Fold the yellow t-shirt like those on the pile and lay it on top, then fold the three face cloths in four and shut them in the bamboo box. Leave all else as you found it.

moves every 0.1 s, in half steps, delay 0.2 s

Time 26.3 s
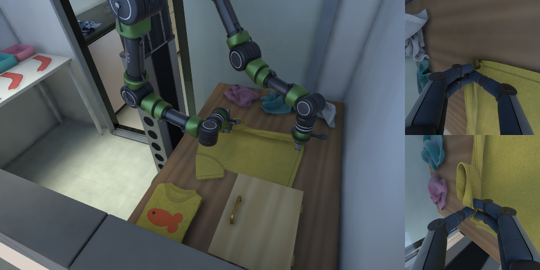C544 R513686456533573560482567428000t500495642i512507644m488507644e424640460 L587693433526583549460555427000t500503640i512493644m488494644e533623489

R484532473505500497500 L490508486513500492500
R483534475505500497500 L492510485513500492500
R484534478505500497500 L492512487513500494500
R489526484
L495506496505500497500
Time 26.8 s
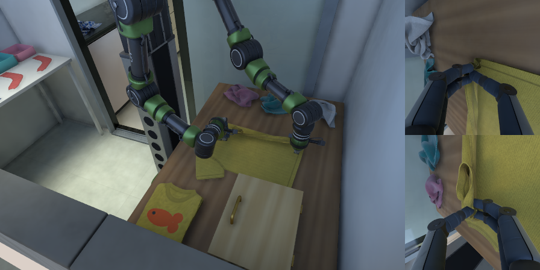C544 R510691451535569563484571431000t500495642i512507644m488507644e429641460 L586694430531577557464564433000t500503640i512493644m488494644e534617481

hold
hold
hold
L500500500
hold
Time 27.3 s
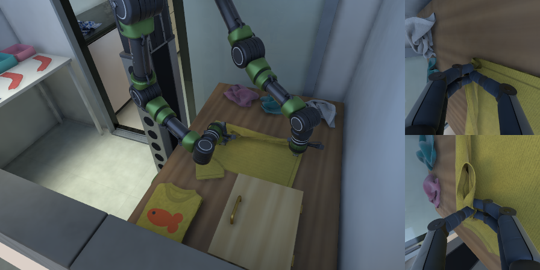C544 R509694449535568564484572432000t500495642i512507644m488507644e430641460 L585695429532574559464567435000t500503640i512493644m488494644e534615479

hold
hold
R499502502
R501502503
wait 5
R496504499t500515492i500488494m500488495 Lt500489495i500512495m500511496
R495506496497500501500t500513494i500490496m500490496 L498504499t500491496i500510495m500510496
R496506494495500503500t500508497i500493498m500493498 Lt500495498i500506497m500506498
R496506492494500504500t500498501i500501500m500501500 Lt500505502i500498500m500497500
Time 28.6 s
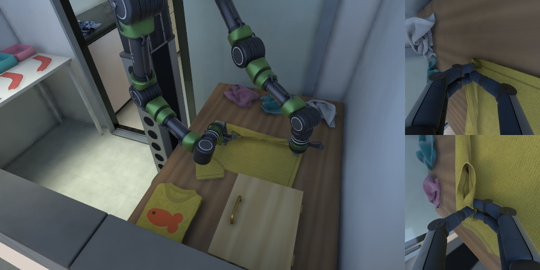C544 R509694449535569564484572432000t500495642i512507644m488507644e431641460 L585695429532574559464567435000t500503641i512493645m488494644e534614479

R494506492492500504500t500491503i500506502m500506502 L496504499t500512504i500492502m500492502
R494504492t500489503i500509502m500508502 Lt500514505i500491502m500490502
R494504492492500504500t500489503i500509502m500509502 L497502497t500512503i500491502m500491502
R494502492492500504500t500494501 Lm500494501
R496500492490500505500t500495500i500505500m500505500 L497500497t500504500i500495500m500495500
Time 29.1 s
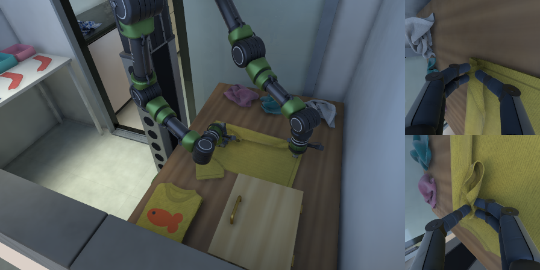C544 R509695447533572561483568429012t500485645i512514647m488514646e431641460 L585696429532574559464567435014t500517645i512485646m488485646e534614478

R496500492490500505500 L497500497t500503500i500496500m500496500
R496500494490500505500t500496500i500504500m500504500 L497498497t500504500i500495500m500496500
R494498494492500506500t500496500i500504500m500504500 L497498495t500504500i500496500m500496500
R494498494492500506500t500496500i500504500m500505500 L497496495t500504500i500496500m500495500
R496496492492500506500t500497500i500504500 L496496494t500504500i500496500
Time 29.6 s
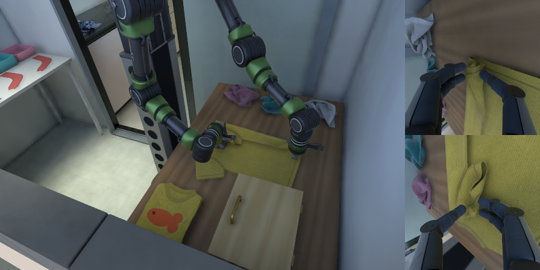C544 R508695445531576557481563425025t500478645i512520647m488520647e430641461 L585695428532574559464567435027t500523646i512478647m488479646e534613477

R496496492490500505500t500496500i500504500m500504500 L495496496t500504500i500496500m500496500
R496496492491500503500m500503500 L495496496i500497500m500497500
Ri500502500 L497496497i500498500
R499498497
hold
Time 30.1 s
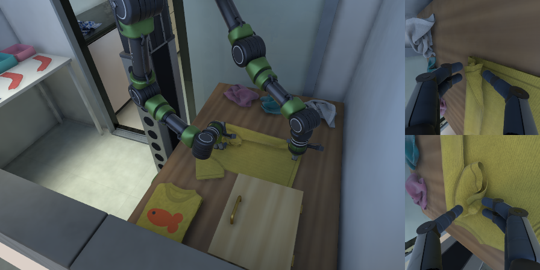C544 R507694443528581552479558422035t500473645i512525647m488525647e429641461 L584694427532574559464567435037t500528646i512474647m488473646e534612477

hold
hold
R503496505492500506500 L501494509490500505500
R505490510484502511500 L504488514480500510500
R509486516478504516500 L506484521472500514500
R509486518473504516500 L505482523469500517500
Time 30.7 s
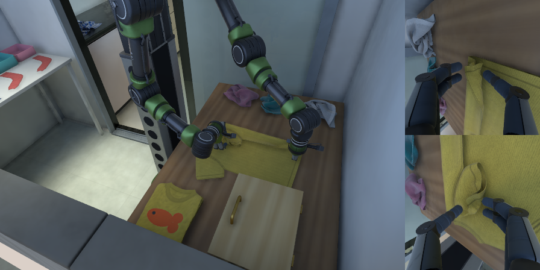C544 R508693443528582550478556420035t500473645i512526647m488526647e428640461 L584694426531576557464565433038t500528646i512473647m488473647e533616480

R509488518473506516500 L505484523469500517500
R509490516473506516500 L505486523469500517500
R510492514474506514500 L506490521469500517500
R510492514474504514500 L504492518467500516500
R508494515473504516500 L504494518467500516500
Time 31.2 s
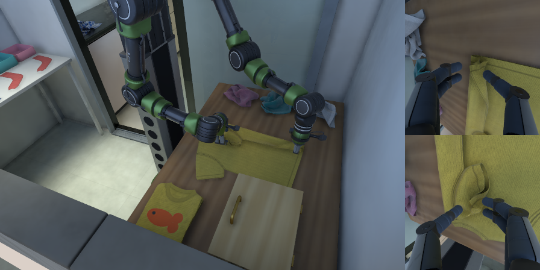C544 R509691446519592535470539413035t500473645i512526647m488526647e422639459 L585691430522589541458546422038t500528646i512473647m488473646e532626493

R506496515473504516500 L504496518467500516500
R506500515473504516500 L505500516468500519500
R506504513472504514500 L507504517468500519500
R506508513472504514500 L508506515469500517500
R504510512472504514500 L506510515469500517500
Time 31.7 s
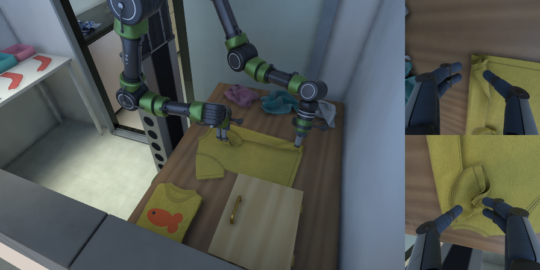C544 R511690448509598518464520409036t500473645i512526647m488526647e419639453 L586690433511597520454523415038t500528646i512473647m488473646e532631503

R504512512471504516500 L506514515469500517500
R504514512471504516500 L506516515469500517500
R503516509471504516500 L504516512467500516500
R501516509472504514500 L503516509469500517500
R499516504480502510500 L499518504477500513500
